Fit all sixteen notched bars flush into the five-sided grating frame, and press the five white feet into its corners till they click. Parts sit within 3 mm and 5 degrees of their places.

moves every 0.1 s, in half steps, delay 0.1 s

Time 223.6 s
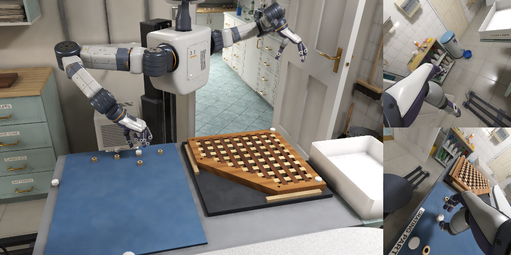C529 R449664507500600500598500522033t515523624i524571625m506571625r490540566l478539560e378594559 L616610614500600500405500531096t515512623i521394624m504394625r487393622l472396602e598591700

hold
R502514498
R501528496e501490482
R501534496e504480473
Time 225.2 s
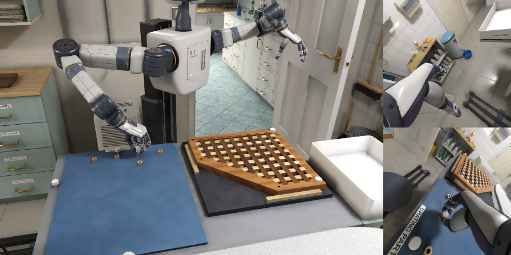C529 R450666506500600500598500522013t515534624i524563625m505560624r491540561l479539555e378590556 L616610614500600500405500531096t515512623i521394624m504394625r487393622l472396602e598591700

R545426479502500498500t501515495r500500497l500500498
R573446464501500494500
R594470453503500491500r499501498l500501498
R601488449503500491500
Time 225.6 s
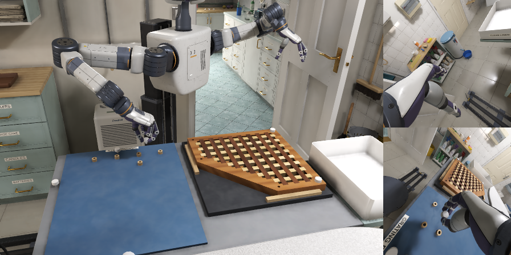C529 R460655502502600500597498522013t515534624i524563625m506560624r491540558l479539553e379588550 L616610614500600500405500531096t515512623i521394624m504394625r487393622l472396602e598591700

R605496449503500491500
R605500449501500492500r500502499l500501499
R603500449501500492500
R603500449501500492500
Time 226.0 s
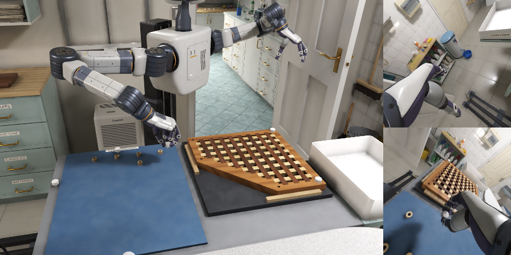C529 R484654490508600503597491522012t514534624i524563625m506560624r490542556l478541551e389592520 L616610614500600500405500531096t515512623i521394624m504394625r487393622l472396602e598591700

R603500449501500492500
R605500449499500492500
R605500449501500492500
R603500449501502492500
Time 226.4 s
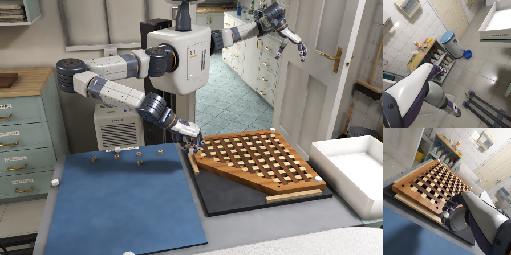C529 R503654481513599503597487522012t514534624i524563625m506560624r490542556l478541551e399595505 L616610614500600500405500531096t515512623i521394624m504394625r487393622l472396602e598591700

R601502449501502492500
R603500449501500492500
R601500449501500492500
R603500449499500492500
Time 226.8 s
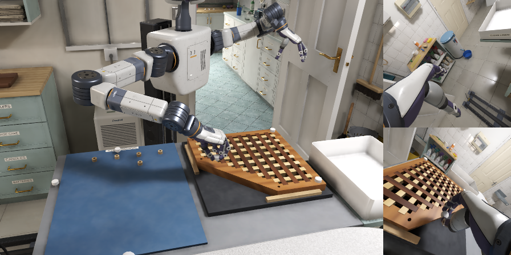C529 R527654469519598505596481522013t514534624i524563625m506560625r490542556l478541551e421602488 L616610614500600500405500531096t515512623i521394624m504394625r487393622l472396602e598591700

R601500449499500492500
R601500449501500492500e599516460
R603500449501502492500
R603500449499502492500t503514496i498490497r500501499l500501500
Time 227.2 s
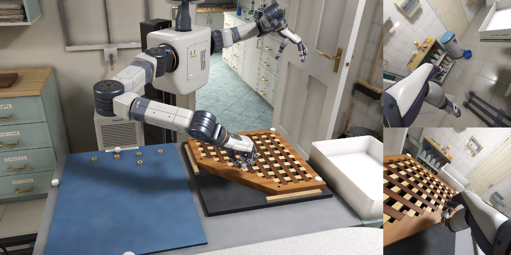C529 R549654459524597506595476522013t514534624i524563625m506560625r490542556l478541551e441606479 L616610614500600500405500531096t515512623i521394624m504394625r487393622l472396602e598591700

R598508452501500494500
R590516453501500494500
R571526464499500494500
R543534479
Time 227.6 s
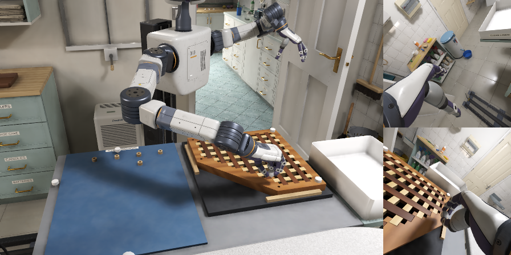C529 R566656451527596507593472521013t515534624i523563625m506560624r490543556l478542551e457610477 L616610614500600500405500531096t515512623i521394624m504394625r487393622l472396602e598591700

R518530489
R503516495500502498500
hold
Rt501515495m500495498
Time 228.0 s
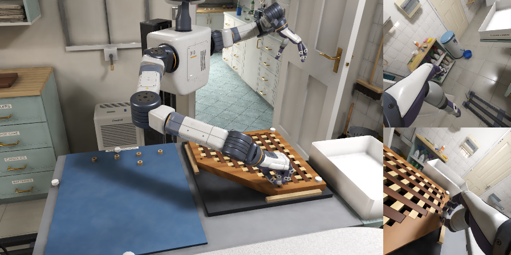C529 R570661449529596507593470521013t515534624i523563625m506560624r490543556l478542551e464613477 L616610614500600500405500531096t515512623i521394624m504394625r487393622l472396602e598591700

hold
R500502500
R502506500504498499500
R502510498508498499500
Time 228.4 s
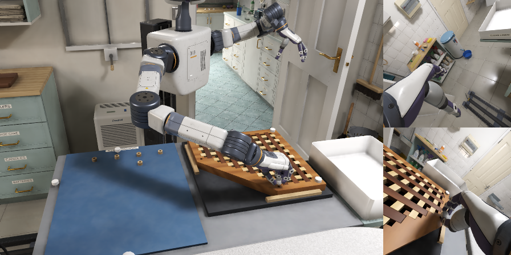C529 R570661449529595508593470521013t515534624i523562625m506560625r490543556l478542551e464614477 L616610614500600500405500531096t515512623i521394624m504394625r487393622l472396602e598591700

R502512498506498499500
R502510498504498499500
R500508500e502496502
R496504501
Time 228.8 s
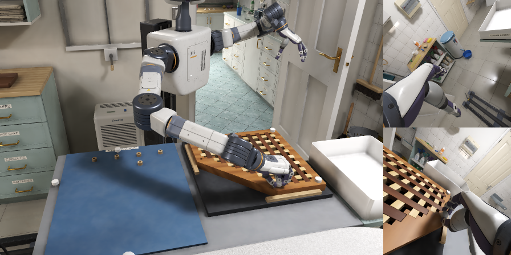C529 R570663449529595511593469521013t515534624i523562625m506560624r490543556l478542551e466615478 L616610614500600500405500531096t515512623i521394624m504394625r487393622l472396602e598591700

R496504499499500504500
R498504498497500509500
R502500500497500517500
R509500503495500529500
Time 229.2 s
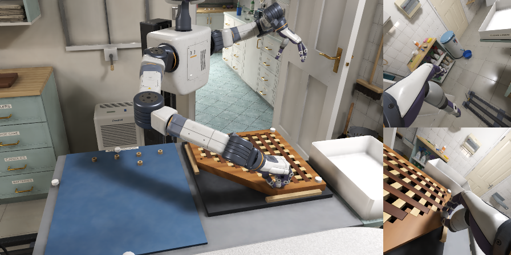C529 R570664449524597510594474522013t515534624i523563626m506561625r490543556l478542551e468613478 L616610614500600500405500531096t515512623i521394624m504394625r487393622l472396602e598591700

R512502502492500536500
R512506502491500534500
R511504502494500525500
hold
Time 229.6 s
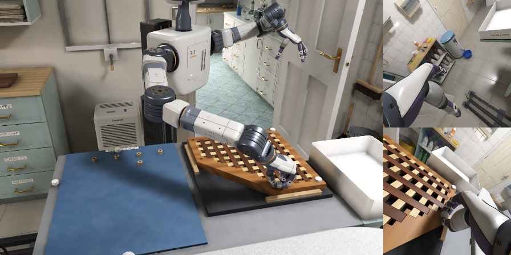C529 R571665449502600505597497523013t515534624i523563626m506560625r490543556l478542551e477608478 L616610614500600500405500531096t515512623i521394624m504394625r487393622l472396602e598591700

hold
hold
R500500500t500511497i499492497m500496499
Rt500504499i500497499m500499500
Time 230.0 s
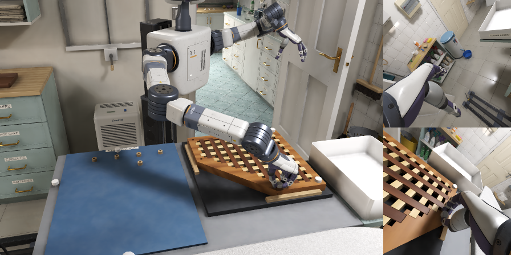C529 R571664449500600505597498523013t515534624i523563625m506561625r490543556l478542551e478607478 L616610614500600500405500531096t515512623i521394624m504394625r487393622l472396602e598591700

Rt500499500i500501500m500501500
Rt501497500i500504500m500503500
Rt501495500i499505500m500505500
Rt501492500i500507500m500509500r500498504l501498503
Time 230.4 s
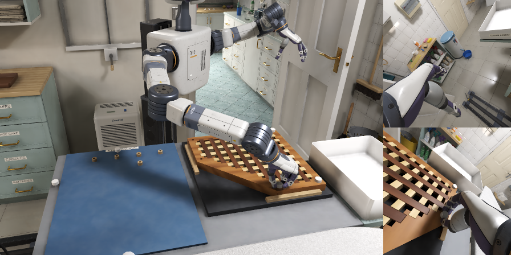C529 R571665449501600505597498523019t515530624i524566625m506564625r490543556l478542551e478607478 L616610614500600500405500531096t515512623i521394624m504394625r487393622l472396602e598591700

Rt500493500i500504500m500506500l500499503
Rt500496500r500498507l500499504
R500498500l500499502
R500486500m501500500l501497504
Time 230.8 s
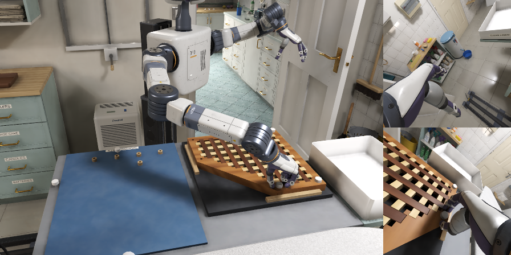C529 R571664449501600505597498523031t515524624i524570625m506569625r490540562l478540555e478607478 L616610614500600500405500531096t515512623i521394624m504394625r487393622l472396602e598591700

R504474499498500500500r500500502l501498503
R517476503496500501500r500500502l501499503
R530488509494500501500r500500502
R532504511494500501500r500500502
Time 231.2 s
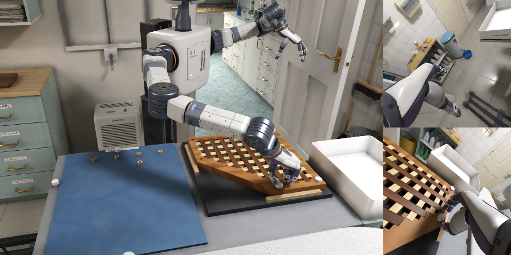C529 R573661449500600503597499523031t515524624i524570625m507569625r490540565l479538558e479606478 L616610614500600500405500531096t515512623i521394624m504394625r487393622l472396602e598591700

R526514508l500501501
R512518502498502500500
R504518501
R500522500
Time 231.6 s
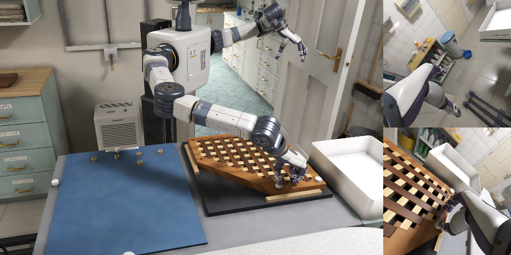C529 R578662451500600500598500522032t515522624i524570625m507569625r490540566l479539559e483606479 L615610614500600500405500531096t515512623i521394624m504394625r487393622l472396602e598591700

R502526500t500502500
hold
Rt501503500
Rt501505500
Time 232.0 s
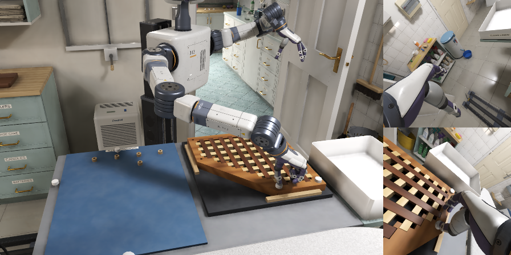C529 R578662451500600500598500522034t514521624i524570625m507569625r490540566l479539559e484606479 L615610615500600499405500531096t515512623i521394624m504394625r487393622l472396602e598591700

hold
Rt501506500
hold
Rt501506500
R500514500m500501500
R500494500e493490497
R485474506500498498500t502505499
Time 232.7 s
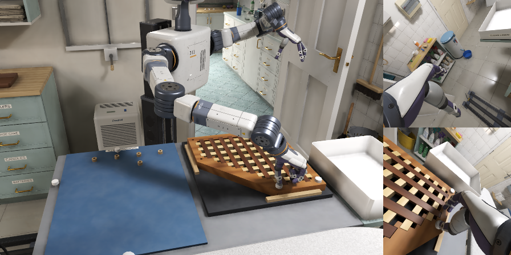C529 R578662451499600500598501522032t514523625i524570625m507570625r490540566l479539559e484606479 L615610614500600500405500531096t515512623i521394624m504394625r487393622l472396602e598591700

R454456517500496498500t501502499
R420456531500494498500t500497500
R401472540500492498500
R393490543502492500500e382488497
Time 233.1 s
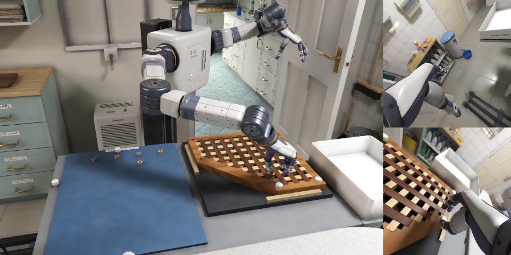C529 R564654456500600499597500526030t515525624i524570625m507570625r490540566l479539559e466602477 L616610614500600500405500531096t515512623i521394624m504394625r487393622l472396602e598591700

R392500544502492502500t500498500
R392500546502492502500
R392500546502492500500
R390500546502492500500
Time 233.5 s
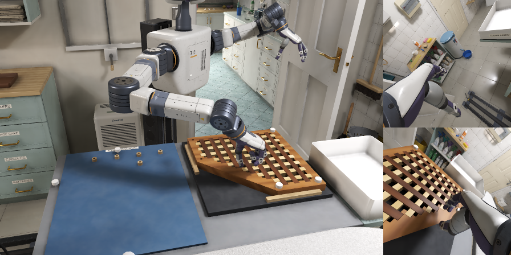C529 R542654465500600499595500531032t515523624i524570625m507570625r490540566l479539559e442601479 L616610614500600500405500531096t515512623i521394624m504394625r487393622l472396602e598591700

R392502544502492502500
R392502544500490502500
R392502544500490502500
R392500546502492502500
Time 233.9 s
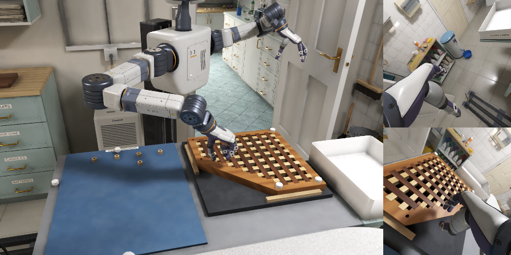C529 R520654474500600499593500537032t515523624i524570625m507570625r490540566l479539559e421601487 L616610614500600500405500531096t515512623i521394624m504394625r487393622l472396602e598591700

R392500546502492500500e408498561
R392500544502492500500e410502571 Le502502498
R390502544502490502500
R392500544500490502500
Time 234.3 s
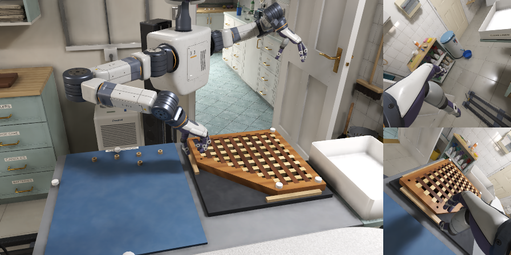C529 R501654482501600500591500541032t515523624i524570625m507570625r490540566l479539559e407600497 L616610614500600500405500531096t515512623i521394624m504394625r487393622l472396602e598591700

R392502546500492502500
R392500546502492502500
R392500544502492502500e439508603
R391500542500492500500
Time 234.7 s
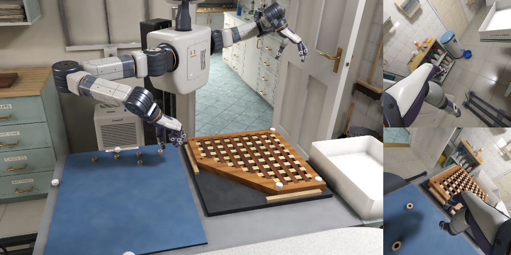C529 R476654492500600500588500547032t515523624i524570625m507570625r490540566l479539559e388600521 L616610614500600500405500531096t515512623i521394624m504394625r487393622l472396602e598591700

R393500543500492500500
R392500544502490502500
R392500544502490502500
R390504544502492502500e479498609
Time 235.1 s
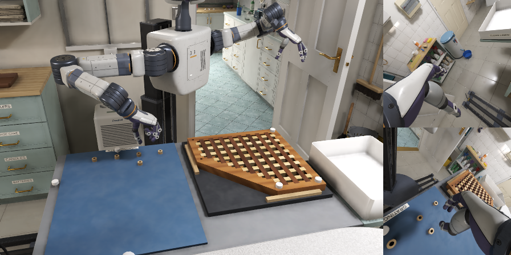C529 R454654501500600500585500552032t515523624i524570625m507570625r490540566l479539559e379600544 L616610614500600500405500531096t515512623i521394624m504394625r487393622l472396602e598591700

R390506544500492502500e486492605
R411508537502492502500e496436574
R443510523e510366527
R469514511e526342486
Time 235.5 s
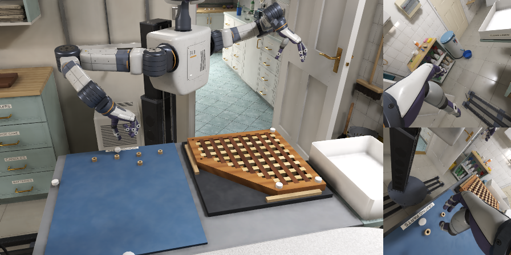C529 R437655509501600500583499556032t515523624i524570625m507570625r490540566l479539559e378597558 L615610614500600500405500531096t515512623i521394624m504394625r487393622l472396602e598591700

R479516505500498502500e532368475
R479516505e531408477
R475514508e526436484
R475514508e518456489
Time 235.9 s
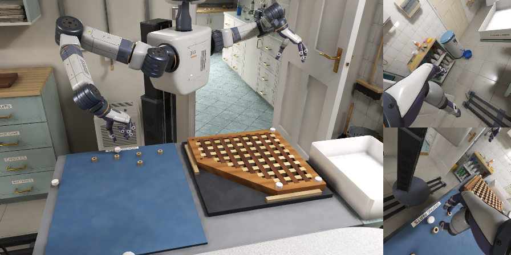C529 R431658510500600500582500557032t515523624i524570625m507570625r490540566l479539559e384567554 L616610614500600500405500531096t515512623i521394624m504394625r487393622l472396602e598591700

R479516507498498500500e513472492
R485528506500498500500e504494487
R491534506e497508484
R494524501
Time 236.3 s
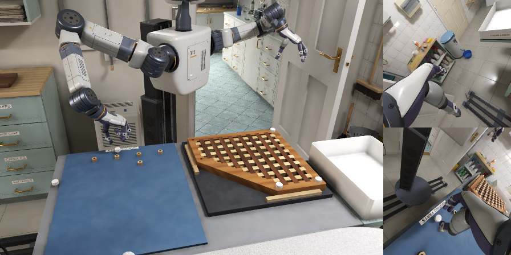C529 R428662512500600500582500558032t515523624i524570625m507570625r490540566l479539559e386564553 L616610614500600500405500531096t515512623i521394624m504394625r487393622l472396602e598591700

hold
hold
hold
R502512500
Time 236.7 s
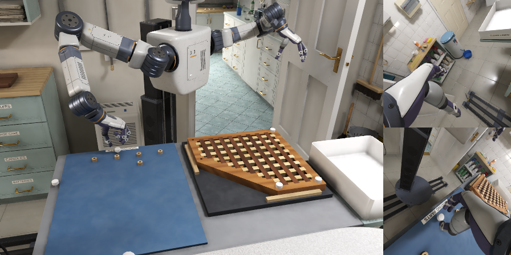C529 R428664512500600500582500558032t515523624i524570625m507570625r490540566l479539559e386565551 L616610614500600500405500531096t515512623i521394624m504394625r487393622l472396602e598591700

R504528497
R502534498
R500530498t500506500i500494500m500495500
R500520500498498500500t500512500i500488500m500489500
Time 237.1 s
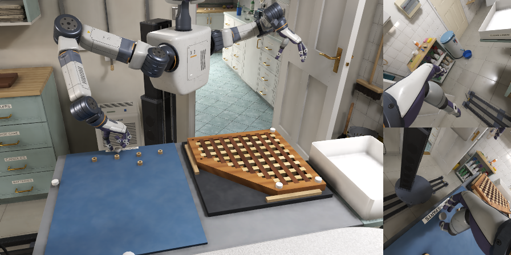C529 R428670511500600501582500558030t515524624i524569625m507570625r490540566l479539559e385568548 L616610614500600500405500531096t515512623i521394624m504394625r487393622l472396602e598591700

R502510500m500489500
R500502500500500500500t500505499i500498499m499498499r500500499
R500500500t501509497i499497498m499498498r500500497l500500498
Rt502516494i498494497m499496497
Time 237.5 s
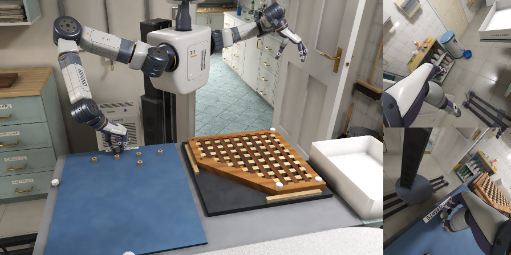C529 R428671511500600500581500558016t515531625i524562625m506562625r490540566l479539559e385569547 L616610614500600500405500531096t515512623i521394624m504394625r487393622l472396602e598591700

Ri499492498m500494498r500500497l501500497
Ri499491498m500493498r500500497
R500490500t501512496i499490497l501501498
R500470500t500507498i498493497m500495498r500500497l500500498
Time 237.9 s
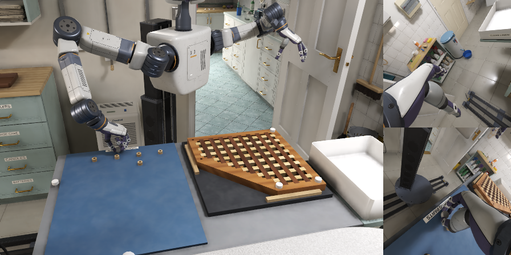C529 R428671511500600500581500558013t515534623i524562625m506562625r491540561l479540556e385569547 L616610614500600500405500531096t515512623i521394624m504394625r487393622l472396602e598591700

R506446499i498493498l500500498
R519426495500500498500i499494498m500497499r500500497l500500498e512466526
R544426487503500495500t501509498l500501498
R573446476505500493500t501511497m500496499r499501498l500501498
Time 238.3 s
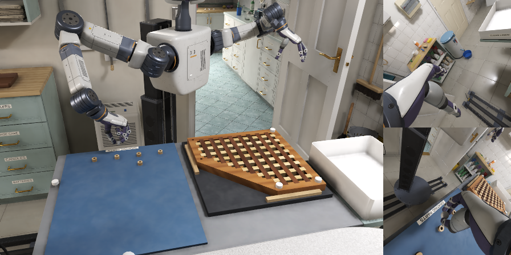C529 R432658510501600500581499558014t515532624i524561625m506562625r491540559l479540553e387563552 L616610614500600500405500531096t515512623i521394624m504394625r487393622l472396602e598591700

R598470468507500491500t502513496i499493498m500495498r499501498l500501498
R606490465507500491500t502515495i498492497m500494497e508520422
R608498465508500489500r500501499l500501499e503542417
R608500467506500489500i498491497m500493497r500502499e503556417
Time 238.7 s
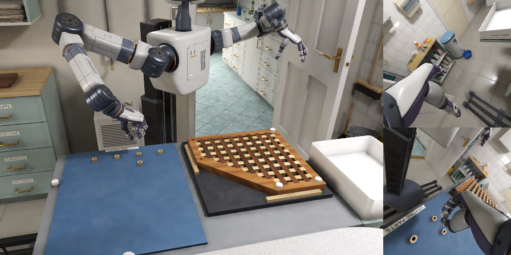C529 R453654504507600506581491558013t515533624i524561625m506561624r490541557l478541551e388567537 L616610614500600500405500531096t515512623i521394624m504394625r487393622l472396602e598591700

R610500466506500489500t502512496i499492498m500495498
R608500465506500489500t502514496m500494498
R608500465506502489500t502515495i499491497
R608500465506502489500i498491497
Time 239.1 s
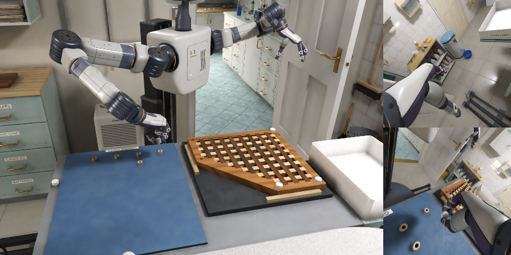C529 R473654498513599510580484557014t515533624i524561625m507561624r490543556l478542551e390576524 L616610614500600500405500531096t515512623i521394624m504394625r487393622l472396602e598591700

R608502467506500489500
R610502466506500489500
R604506467505500491500
R597516470505502491500
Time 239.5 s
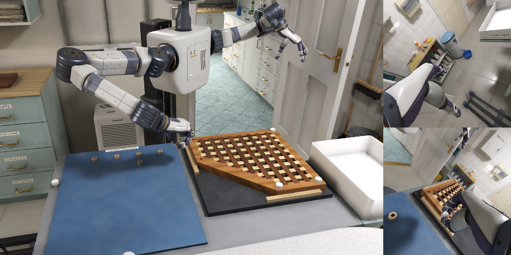C529 R495654491520597515579475556013t515533624i524561625m507561625r490543556l478542551e400586506 L616610614500600500405500531096t515512623i521394624m504394625r487393622l472396602e598591700

R573526478503502493500
R543534487501500496500
R519530493
R506516497500500498500t502510497i499493498m499496498
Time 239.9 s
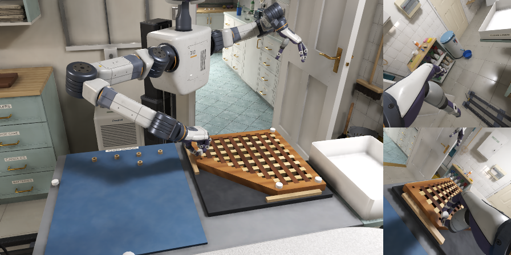C529 R508660487523596517578471555013t515533624i524561625m507561625r490543556l478542551e410595495 L616610614500600500405500531096t515512623i521394624m504394625r487393622l472396602e598591700

R500504500
hold
Rm500496499
hold
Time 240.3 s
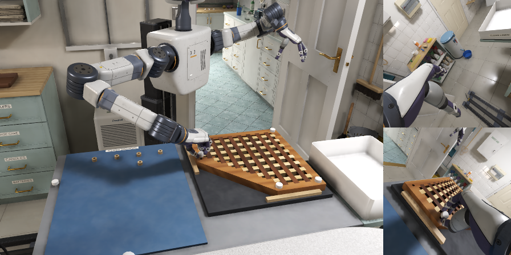C529 R509661487524596517578471555014t515533624i524561625m506561624r490543556l478542551e411596494 L616610614500600500405500531096t515512623i521394624m504394625r487393622l472396602e598591700

R500504500
R500510500
R500512500
R500510498
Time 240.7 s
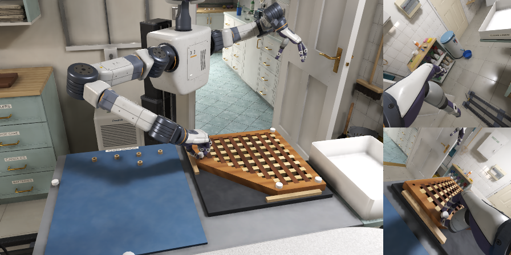C529 R509662487524596517578471555014t515533624i524561625m506561625r490543556l478542551e411596494 L616610614500600500405500531096t515512623i521394624m504394625r487393622l472396602e598591700

R498506498498500502500
R498502498
R498500498497500505500
R498500498493502507500
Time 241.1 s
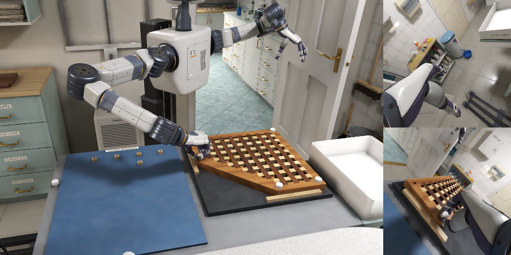C529 R508663487522596516578473556014t515533624i524562625m506562625r490543556l478542551e411596494 L616610614500600500405500531096t515512623i521394624m504394625r487393622l472396602e598591700

R503500504487500518500
R507502505480500527500t501511497i498492497m500495498
R511504506479500532500t501513496i498491497m500494497
R511506506482500527500t501511497m500495498
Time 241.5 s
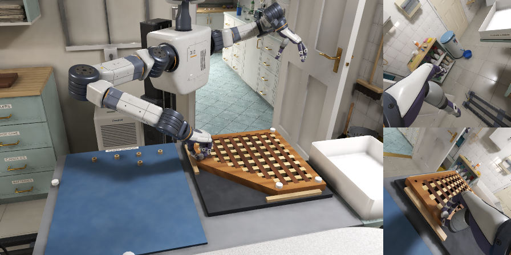C529 R509664488506600504581492558014t515533624i524561625m506561625r490543556l478542551e413598492 L616610614500600500405500531096t515512623i521394624m504394625r487393622l472396602e598591700

R507504503488500516500t501509498i499493498
Rm500496499
Rt501510497
hold
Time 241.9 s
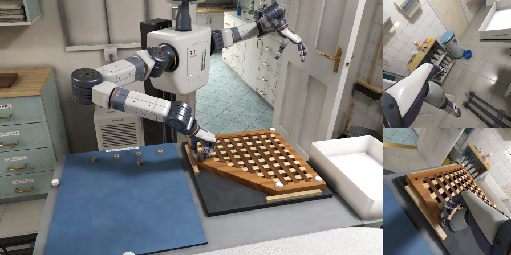C529 R510664488499600499582501558014t515533624i524561625m506561625r490543556l478542551e415599491 L616610614500600500405500531096t515512623i521394624m504394625r487393622l472396602e598591700

hold
Rt501506499i499496499m500498499
Rt500501500i500499500m500499500
Rt500498500i500502500m500502500
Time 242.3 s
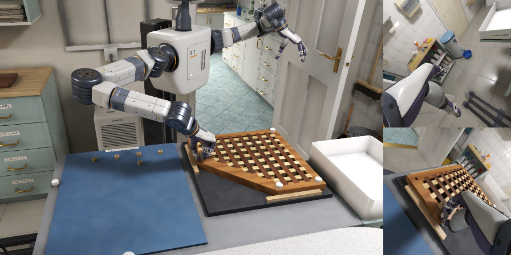C529 R510664488499600499582501558014t515532624i524562625m506562625r490543556l478542551e415599491 L616610614500600500405500531096t515512623i521394624m504394625r487393622l472396602e598591700

Rt500496500i500504500m500504500
Rt500493500i500507500m500508500r500499502l500499501
Rt500493500i500507500r500499504l501498503
Ri500504500m500504500l501498505
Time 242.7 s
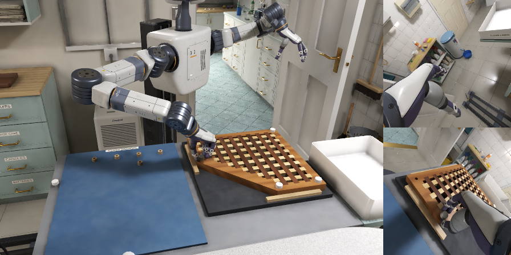C529 R510664488499600499582501558028t514526624i524568626m506569625r490542558l478541552e415599491 L616610614500600500405500531096t515512623i521394624m504394625r487393622l472396602e598591700

Rr500499506l500499503
R500494500t501500500
R500480500r500499505l500500502
R507474505r500500502
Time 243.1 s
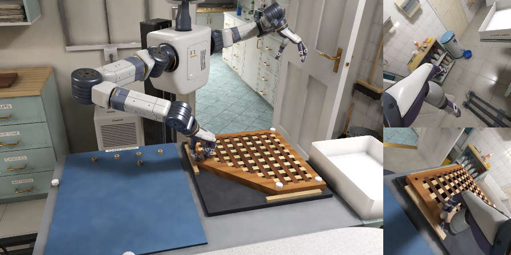C529 R510663488499600499582501558031t515524624i524570626m506570625r490541563l478540555e415599491 L616610614500600500405500531096t515512623i521394624m504394625r487393622l472396602e598591700

R518482513r500500502
R527496520l500500502
R527508518502500498500
R518516511
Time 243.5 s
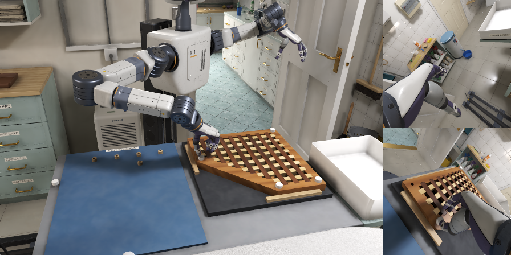C529 R514661491500600500581500558031t515524624i524570626m506570625r490541566l478539558e418601489 L616610614500600500405500531096t515512623i521394624m504394625r487393622l472396602e598591700

R507518505l501500501
R500518502
R500522500
R500522500
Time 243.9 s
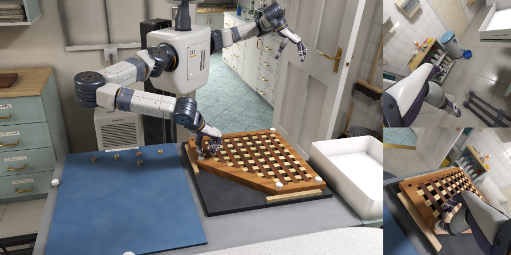C529 R515662492500600499582500558032t515523624i524570626m506570625r490541566l479539559e418601489 L615610615500600499405500531096t515512623i521394624m504394625r487393622l472396602e598591700

R500522500
Rt500502501
R500522498t500503501
hold
hold
